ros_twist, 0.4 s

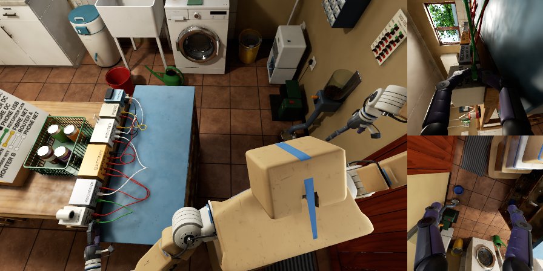R 226 -439 266, 0 0 -100, 0 100 0, 126, tips 0 -74 146, 0 74 147. L 177 718 50, 100 0 -8, -8 1 -100, 6, tips 0 10 146, 0 -12 146. Base. Camera -54 227 1077, 47 -9 -88, -24 -97 -3

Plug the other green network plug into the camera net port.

right_twist: {linear: {x: -0.001, y: -0.002, z: -0.001}, angular: {x: 0.00, y: 0.00, z: 0.00}}
right_gripper: {position: 0.126}
right_thumb: {thumb_x: 0.000, thumb_y: 0.000, thumb_z: 0.000}
right_index: {index_x: 0.000, index_y: 0.000, index_z: 0.000}
left_twist: {linear: {x: 0.005, y: 0.008, z: 0.002}, angular: {x: 0.03, y: 0.07, z: -0.01}}
left_gripper: {position: 0.000}
left_thumb: {thumb_x: 0.000, thumb_y: -0.009, thumb_z: -0.008}
left_index: {index_x: 0.000, index_y: 0.012, index_z: -0.012}
cmd_vel: {linear: {x: 0.000, y: 0.000}, angular: {z: 0.000}}
